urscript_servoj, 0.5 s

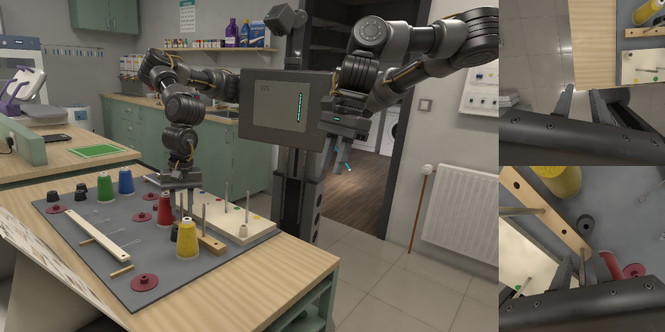R joints 103 6 -120 87 -62 15 -58, 551 -82 74, 0 0 -100, 75 -66 0, 34. L joints 133 49 -117 123 -72 18 -46, 473 310 266, 18 -10 -98, -48 -88 0, 30. Torso joints 778. Base. Camera 1160 506 476, -82 -49 -30, -53 85 4
servoj([1.7987, 0.1053, -2.0911, 1.5128, -1.0850, 0.2574, -1.0099]) # right
rq_move(176) # right
servoj([2.3165, 0.8601, -2.0360, 2.1439, -1.2582, 0.3150, -0.7978]) # left
rq_move(185) # left
set_torso([0.778])
set_base([0.000, 0.000, 0.0000])

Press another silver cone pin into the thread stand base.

servoj([1.7915, 0.1059, -2.0932, 1.5137, -1.0817, 0.2490, -1.0091]) # right
rq_move(254) # right
set_base([0.000, 0.000, -0.0001])
